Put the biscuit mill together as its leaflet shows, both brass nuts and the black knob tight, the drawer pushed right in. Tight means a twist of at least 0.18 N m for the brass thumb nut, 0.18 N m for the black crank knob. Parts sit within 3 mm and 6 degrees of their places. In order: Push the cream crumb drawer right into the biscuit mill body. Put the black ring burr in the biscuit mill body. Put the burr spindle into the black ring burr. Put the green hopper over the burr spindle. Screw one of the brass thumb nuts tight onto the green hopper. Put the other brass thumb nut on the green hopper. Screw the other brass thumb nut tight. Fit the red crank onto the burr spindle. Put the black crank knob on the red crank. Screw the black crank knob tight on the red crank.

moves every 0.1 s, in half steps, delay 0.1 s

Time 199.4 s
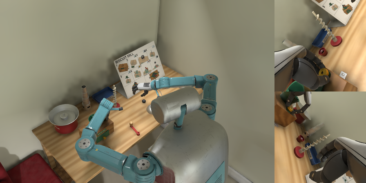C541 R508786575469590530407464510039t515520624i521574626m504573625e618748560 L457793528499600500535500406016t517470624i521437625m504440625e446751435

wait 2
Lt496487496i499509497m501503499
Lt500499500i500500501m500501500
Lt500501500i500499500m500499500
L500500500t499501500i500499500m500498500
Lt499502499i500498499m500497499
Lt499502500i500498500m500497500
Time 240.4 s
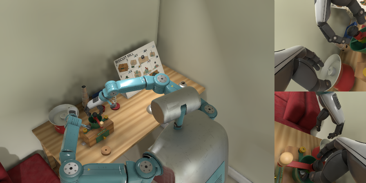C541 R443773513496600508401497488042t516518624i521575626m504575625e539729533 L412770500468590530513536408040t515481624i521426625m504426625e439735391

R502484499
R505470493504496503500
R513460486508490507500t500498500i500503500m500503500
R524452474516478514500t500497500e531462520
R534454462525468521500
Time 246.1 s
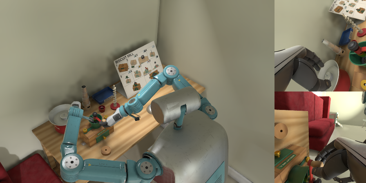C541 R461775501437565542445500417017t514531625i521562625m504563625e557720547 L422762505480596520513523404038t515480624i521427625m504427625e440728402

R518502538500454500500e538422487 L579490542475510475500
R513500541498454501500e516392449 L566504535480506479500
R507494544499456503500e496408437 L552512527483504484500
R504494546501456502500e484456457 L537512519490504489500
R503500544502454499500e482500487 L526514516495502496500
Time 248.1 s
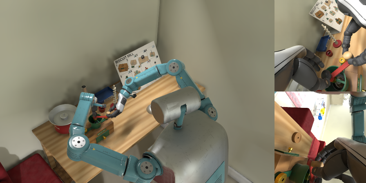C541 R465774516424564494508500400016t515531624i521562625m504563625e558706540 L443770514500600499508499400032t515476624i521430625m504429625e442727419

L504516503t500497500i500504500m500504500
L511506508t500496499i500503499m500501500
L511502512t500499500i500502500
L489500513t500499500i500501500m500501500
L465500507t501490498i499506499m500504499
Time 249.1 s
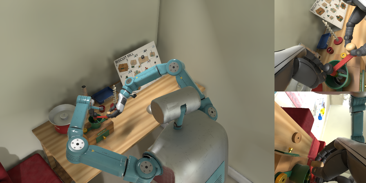C541 R465775516424565493508500400016t515531624i521562626m504564625e558706540 L440772512500600500509500400008t514459620i520433626m504439623e441728416

L563502512t502509503i501506499
Rt503513496i499490497m500495498 L544504527t504505501i501509498m500498501
L506504528t502502501e508496532
L465502519t500504501i500497501m500501500
L449498502
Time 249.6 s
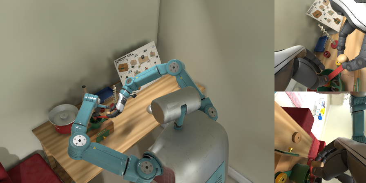C541 R465775516424564494508500400016t515531624i521562626m504564625e558706540 L447773517501600499508499400019t517470624i521437624m504435625e443727420

L450500481t495501500
L462502470t492497500m500499500
L501502472t493494499
L537500480t498498500
L553500497t500499499
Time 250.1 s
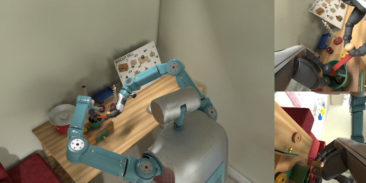C541 R465774516424565494508500400016t515531624i521562626m504564625e558706540 L440773512500600500509500400026t514473625i520430626m504434625e441729416

L549502512t501500500i501508498e507484512
L529502525i501508498m501504499
L497500529i500502499m501506499
Rt501513497m501494498 L465502519i500499500
L450502504m500501500
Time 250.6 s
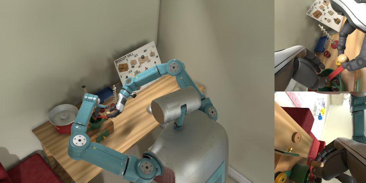C541 R465774516424564494508500400016t516531624i521562626m504563625e558706540 L446773517501600499508499400024t516473625i521436625m504434625e443727420

L450500483t497497499m500499500
L465500473t493493498
L505500470t496493498
L536500479t499498500
L553500497i500502500
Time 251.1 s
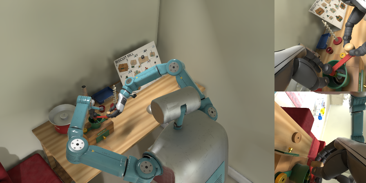C541 R465774516424564494508500400016t515531625i521561625m504563625e558706540 L440773512500600500509500400025t514472624i521429626m504434625e441729416

L550502514t501501501i500508499e507486517
L529502525i500508499m500505499
L495500530i500502500m500506499
L463502520
L450502504i500499500m500501500
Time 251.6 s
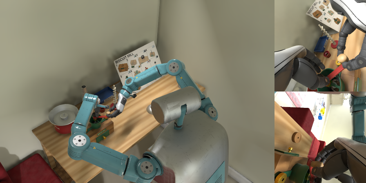C541 R465774516424564494508500400016t515530625i521561625m504563625e558706540 L445773517501600499508499400025t519475625i521435625m504435625e443728421

L450500483i500499500m500499500
L464502471t493493499m500499500
L503502471t494492498
L536498479t498498499
L553498497t500500499e504480498
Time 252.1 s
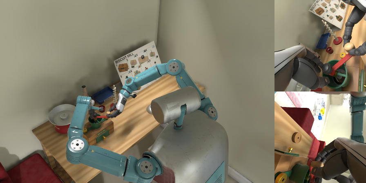C541 R465774516424564494508500400016t515531625i521561625m504563625e558706540 L440773512500600500509500400025t514471624i521430626m504434625e441729417

L550502514t501501500i500508498e507484517
L532502526i500508498m501504499
L499502528i500502500m501506499
Rt503515496m500495498 L465502519m500502499
L449500502i500499501
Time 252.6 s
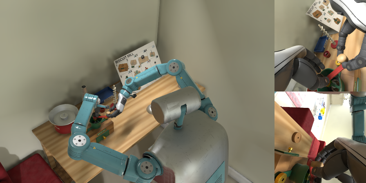C541 R465774516424564494508500400016t515530625i521561625m504563625e558706540 L447773517501600499508499400023t516473624i521435625m504435625e443727420

L449500484i500499500m500499500
L465502473t493494499
L504502473t495493499
L532498479t499498500
L542498498e503486496
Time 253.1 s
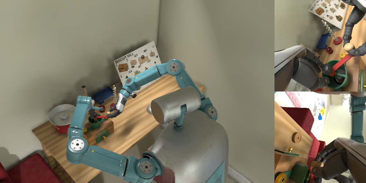C541 R465774516424564494508500400016t515531625i521561625m504563625e558706540 L442773512500600500509500400026t514471624i521428626m504434625e441729416

L534502514t501501500i500508499
L512502514i500509498
L489502508i500503499m500504499
Li501500500m500504499
Li500498501
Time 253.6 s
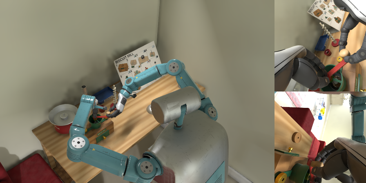C541 R465774516424564494508500400016t515531625i521561625m504563625e558706540 L444773514501600499508499400023t515473624i521436625m504433625e442728418

Lm500501500
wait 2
L505500504
L513500511t499498500
L501500515
L475500513
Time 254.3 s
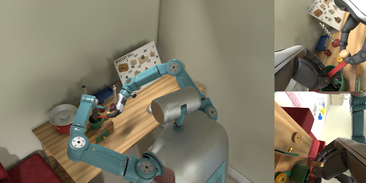C541 R465774516424564494508500400016t515531625i521561625m504563625e558706540 L445773515500600499508499400025t515474624i521434626m504434625e442728419

L462500500
L461502482t497492499m500499500
Rt501514496 L490502472t497490499
L524500472t500496499e496490471
L545498487t500501500
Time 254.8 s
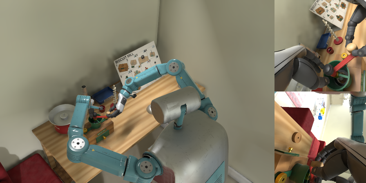C541 R465774516424564494508500400016t515531625i521561625m504563625e558706540 L440773512500600500508500400023t514470625i521432626m504434625e441728416

L556502507t501502500i501506499
L541502521i501509498
L516502530m501506498
L479500525t500501500i500501500m501504499
L453500514i499499500m500501500
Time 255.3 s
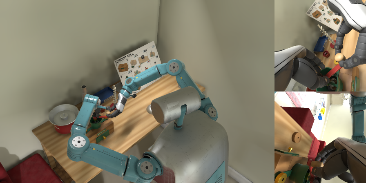C541 R465774516424564494508500400016t515531625i521561625m504563625e558706540 L448773515500600500508500400022t515471624i522435625m504433625e442727420

L448500491
L453502475i500499500
L482502471t492492499e494494467
L524500474e496490471
L545498487t499499500e500488487
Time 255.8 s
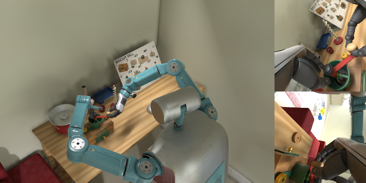C541 R465775516424564494508500400016t515531625i521561625m504563625e558706540 L439773513501600499508499400024t515473625i521434625m504434625e441729417

L555502505i500505499
L541502521t501501500i500509499
L516502530m501506498
L479502525i500501500
L455502513i500499500m500501500
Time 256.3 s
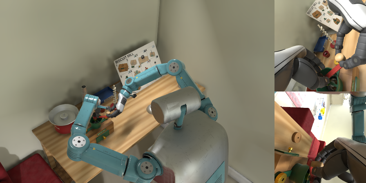C541 R465774516424564494508500400016t515531625i521561625m504563625e558706540 L448773515500600500508500400023t515472625i521435625m504434625e442727420

L448500491
L453502475t493496499
L482502471t492492499
L524500474t497496499
L546498489t500499500e501482486
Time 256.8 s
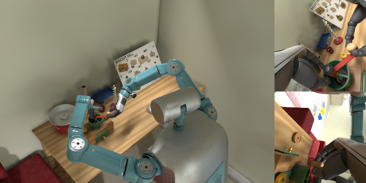C541 R465775516424564494508500400016t515531625i521561625m504563625e558706540 L439774513501600499508499400024t515473624i521434625m504435625e441729417

L556500507e505482506
L542502519i500509498
L515504528i500504499
L477502526i500501500m501504498
L455500513i500499500m500501499
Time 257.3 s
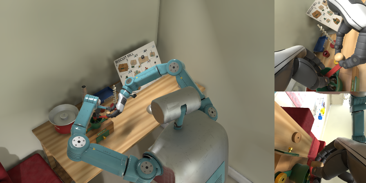C541 R465774516424564494508500400016t515531625i521561625m504563625e558706540 L448773515500600500508500400023t515472624i521435625m504434626e442727419

L449500493
L453500475t493496499i500499500
L482502471t492492498
L524500474t497496499
L546498489t500499500
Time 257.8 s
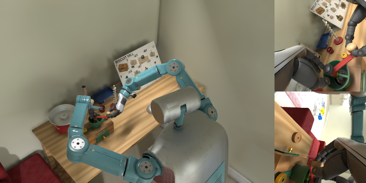C541 R465774516424564494508500400016t515531625i521561625m504563625e558706540 L439773513501600499508499400024t515473624i521434625m504435625e441729417

L556502507i500505499e505482506
L541502521i500509499m501501500e508488523
L515502528e508496532
L479502525i500501500m501504499
L455500513i500499500m500501500
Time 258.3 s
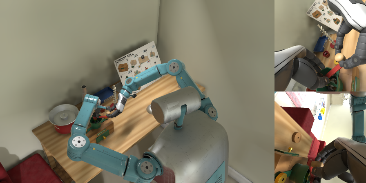C541 R465774516424564494508500400016t515531625i521561625m504563625e558706540 L447773516500600499508499400022t515472624i521436625m504434625e443727421

L448500491
Rt503514496m501494497 L453502475
L482502471t492492498
L523500474t497496499
L545498487t500499500
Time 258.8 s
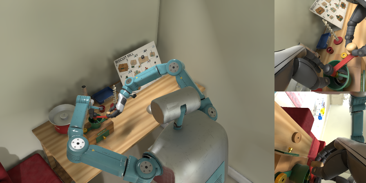C541 R465774516424564494508500400016t515531625i521561625m505563625e558706540 L439774513501600499508499400024t515473624i521434625m504435625e441729417

L557500506
L542502521i501509499e508486523
L518502529t501501500i500505499
L479500525i500501500m500504499
L453502514m500501500
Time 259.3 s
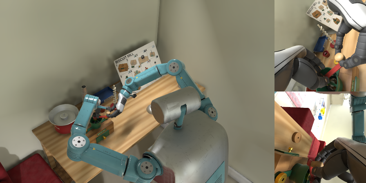C541 R465774516424564494508500400016t515531625i521561625m505563625e558706540 L448773515500600500508500400023t515472624i521435625m504434626e442727419

L449500493i500499500
L453502475t493496499m500499500
L484502474t492492499
L525500482
L532498497t500499500
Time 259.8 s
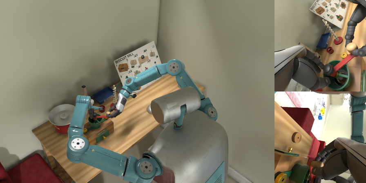C541 R465774516424564494508500400016t515531625i521561625m505563625e558706540 L439774513501600499508499400024t515473624i521434625m504434625e441729418

L521500509
R498500501 L507502510i500505499
L503500505i500504500
Li500502500m500501500
hold
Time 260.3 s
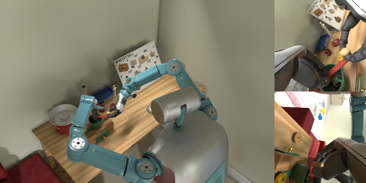C541 R465774516424564494508500400016t515531625i521561625m505564625e558706540 L443773514500600499508499400024t515473624i521434626m504434625e442729418

hold
L510500506
L514500513t501499500
L494500514i500500499e505494513
L470500511t501497500i500499500
L461500494t500494499
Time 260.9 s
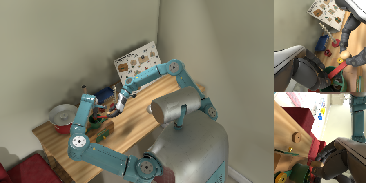C541 R465774516424564494508500400016t515531625i521561625m505564625e558706540 L443773516501600499508499400029t518479626i521435625m504434625e442728421

L467502477t497491499
L497502472t497490498
L530500475t499498499
Rt504514496 L549500494t499501500
L553502510i501507499
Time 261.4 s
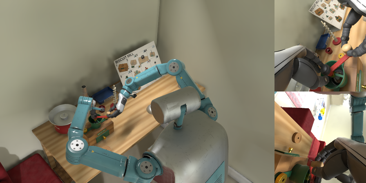C541 R465775516424565494508500400016t515531625i522561625m505564625e558706540 L443773512500600500509500400026t515470624i521428626m503432626e441728416

L537502523i500509498
L506502528t500501500i500503499
L469500523i499500500m501503499e505502522
L450500508i500499501m500501500e501506506
L450500486e496502488
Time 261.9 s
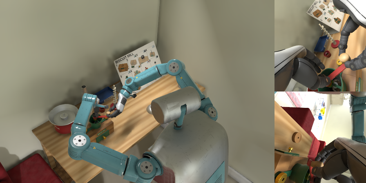C541 R465774516424564494508500400016t515531625i522561625m505564625e558706540 L445773517501600499508499400025t520475625i521435625m504435625e443728421

L457502470t493497500m500499500e492504472
L488502468t492494499
L531500477t496496500
L551500494t498499500i500501499
L556502511i501507498
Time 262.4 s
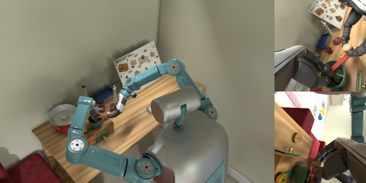C541 R465775516424565494508500400017t515531625i522561626m505564625e558706540 L442773512500600500509500400027t515472625i521427627m504434625e441728416

L540502524i500509498
L509500529m501506499
L468500521i500501500
Rt505514496 L449502506i500499501m500501500
L450502486
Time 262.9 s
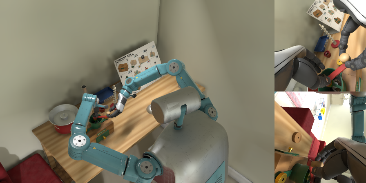C541 R465774516424564494508500400016t515531625i522561626m505564625e558706540 L445773517501600499508499400025t520475625i521435625m504435626e442728421

L458502472i500499500e493500474
L493500470t492493498
L531498477
L544500497t500499500
L538502512t500501500i501507499
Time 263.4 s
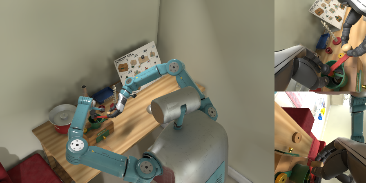C541 R465775516424565494508500400017t515531625i522561626m505564625e558706540 L442773512500600500509500400026t515471624i521427626m504434626e441728416

L516502514i500509498
L494500510500498500500t500504500i500502499m501500499
L486500503500480500500t500505500i500496500m500498498
L491500500500462500500m500497499
L498500501500470500500i500496500m500498500e505480502
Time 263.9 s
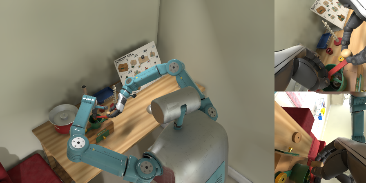C541 R465774516424564494508500400016t516531625i522561626m505564625e558706540 L443774514500600500518499402029t515476624i521432625m504431625e442728418

Li500498500
hold
hold
L500500500500478500500
L497500499500460500500t501497500i500502500m500503500
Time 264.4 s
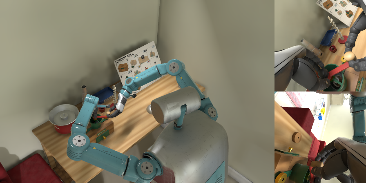C541 R465774516424564494508500400016t516531625i522561626m505564625e558706540 L443774514500600500529500404032t515477624i521430625m504429625e443725418

L498500501500470500500t501495500i500504500m500505500
L498500501m500505500
Lt500496500i500504500m500505500
Lt500501500i500504500m500505500
Li500499500m500505500
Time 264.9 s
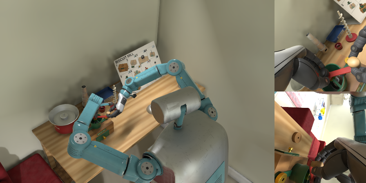C541 R465774516424564494508500400016t516531625i522561626m505564625e558706540 L443773514501600500545500411024t515473624i521434625m504436626e443723420

Lt500495499i500502499m500501499
Lt501484496i499508498m500503498
Lt502480494i499511497m500504497
Lt501485496i499509498m500504498
L500500500500502500500t502483495i500510497m500505498
L500500500500514500500i500511497
L500500500500530500500t502482495i500512497m500506498
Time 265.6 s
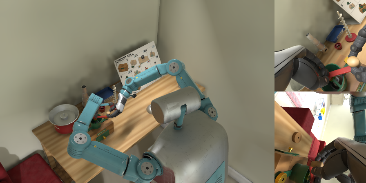C541 R465774516424564494508500400017t516531625i522561626m505564625e558706540 L443774514501600500541499409020t515471624i521435625m504437625e443724419

L500500500500536500500
L500500500500538500500
L500500500500538500500t499484495e496512497
L500500500500538500500t498481494i499513496m501506498
L500500500500538500500t497479493i499515495m501506498
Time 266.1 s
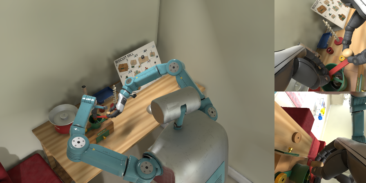C541 R465774516424564494508500400016t516531625i522562626m505564625e558706540 L443774514500600500512500401019t519470624i522435625m503438625e442727418

L500500500500536500500t497477491i499517494m501507497
L501500502500534500500
L501500502500534500500
L501500502500530500500t496478492
L503500501500526500500t496483494i499513496m501505498
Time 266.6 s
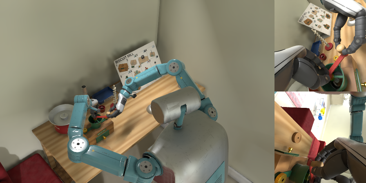C541 R465774516424564494508500400016t516531625i522562626m505564625e558706540 L443774514500600500481500402018t519469624i522435625m504438625e441732420

L503500501500516500500t498494499i500504499m500502500
Lt500501500i500499500m500499500
Lt499501500i500499500m500498500
L500500500t499501500i500498500m500498500
Lt499501500i500497500m500498500
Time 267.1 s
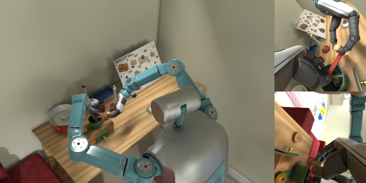C541 R465774516424564494508500400016t516531625i522562626m505564625e558706540 L443773514500600500472500404023t520472624i522434625m503436625e442734422

Lt499504500i500496500m500495500
Lt497505500m501494500
Lt496504500
Lt497501500
L500500500500496500500t498500500
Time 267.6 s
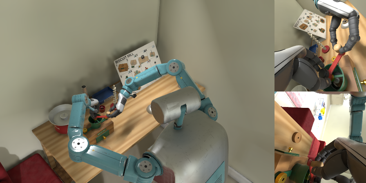C541 R465774516424564494508500400016t516531625i522562626m505564625e558706540 L443773514500600500472500404033t516477624i522430625m504430625e442734422

L500500500500476500500e500482487
L499500498500452500500
Rt503514496m499494498 L499500498500432500500
L500500500500422500500
L501498502500426500500
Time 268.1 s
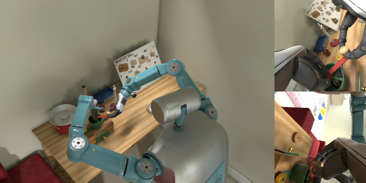C541 R465774516424564494508500400016t516531625i522562626m505564625e558706540 L443774514500600499510499400033t515477624i522429625m504429625e442729418

L501498502500438500500t500497500i499503500m500503500
L501500502500462500500t500495500i499505500m500505500e509478509
L500500500i500505500
Lt500496500i500505500m500505500
L500502500500500500500t500496500i500501500m500505500
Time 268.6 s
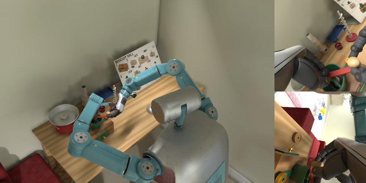C541 R465774516424564494508500400016t515531625i521562626m504564625e558705540 L443773514500600499545499411025t515473624i521433626m504434625e444722420

Lt500501500m500505500
Lt500499500i500503500m499500500
Lt501489497i500509498m500502499
Lt501481494i499514496m500505497
Lt501481494
L500500500500502500500i499514496m500506498
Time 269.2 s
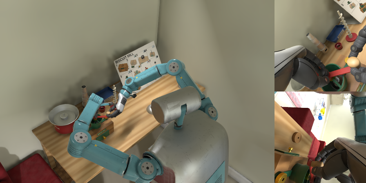C541 R465774516424564494508500400016t515531625i521562626m504564625e558706540 L443773514500600499545499411020t515471624i521435626m504437625e444722420

L497500499500516500500
L497500499500530500500
L500500500500536500500
L500500500500538500500t500479494i499516495m501506498
L500500500500540500500t499477492i499518493m501507497
